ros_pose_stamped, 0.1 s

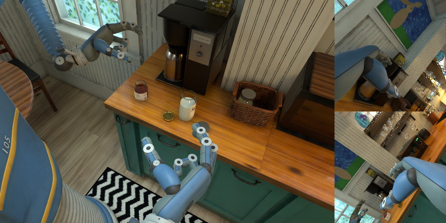R 583 -111 1240, 3 100 -5, 100 -2 4, 121, tips 27 0 200, 42 145 200, 11 148 200, -19 64 107. L 564 411 1224, 86 -52 -3, -49 -79 -37, 121, tips 27 0 200, 42 -145 200, 11 -148 199, -18 -64 106. Camera 449 -438 1768, 21 62 -76, 96 -29 3
right_pose: {position: {x: 0.5833, y: -0.1115, z: 1.2397}, orientation: {x: -0.510, y: -0.517, z: -0.502, w: 0.470}}
right_gripper: {position: 0.1208}
right_thumb: {thumb_x: 0.0267, thumb_y: -0.0001, thumb_z: 0.2002}
right_index: {index_x: 0.0417, index_y: 0.1447, index_z: 0.1995}
right_middle: {middle_x: 0.0107, middle_y: 0.1485, middle_z: 0.1995}
right_ring: {ring_x: -0.0186, ring_y: 0.0643, ring_z: 0.1070}
left_pose: {position: {x: 0.5637, y: 0.4113, z: 1.2243}, orientation: {x: 0.642, y: -0.321, z: 0.694, w: 0.055}}
left_gripper: {position: 0.1206}
left_thumb: {thumb_x: 0.0268, thumb_y: 0.0001, thumb_z: 0.2002}
left_index: {index_x: 0.0417, index_y: -0.1447, index_z: 0.1996}
left_middle: {middle_x: 0.0108, middle_y: -0.1482, middle_z: 0.1995}
left_ring: {ring_x: -0.0183, ring_y: -0.0643, ring_z: 0.1064}

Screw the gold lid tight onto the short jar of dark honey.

right_pose: {position: {x: 0.5719, y: -0.0918, z: 1.2284}, orientation: {x: -0.512, y: -0.520, z: -0.495, w: 0.471}}
right_gripper: {position: 0.1104}
right_thumb: {thumb_x: 0.0267, thumb_y: 0.0019, thumb_z: 0.1982}
right_index: {index_x: 0.0417, index_y: 0.1327, index_z: 0.1996}
right_middle: {middle_x: 0.0107, middle_y: 0.1365, middle_z: 0.1995}
right_ring: {ring_x: -0.0182, ring_y: 0.0643, ring_z: 0.1076}
left_pose: {position: {x: 0.5858, y: 0.4051, z: 1.1985}, orientation: {x: 0.667, y: -0.316, z: 0.673, w: 0.045}}
left_gripper: {position: 0.1100}
left_thumb: {thumb_x: 0.0268, thumb_y: -0.0019, thumb_z: 0.1982}
left_index: {index_x: 0.0417, index_y: -0.1317, index_z: 0.1996}
left_middle: {middle_x: 0.0108, middle_y: -0.1362, middle_z: 0.1995}
left_ring: {ring_x: -0.0183, ring_y: -0.0643, ring_z: 0.1063}
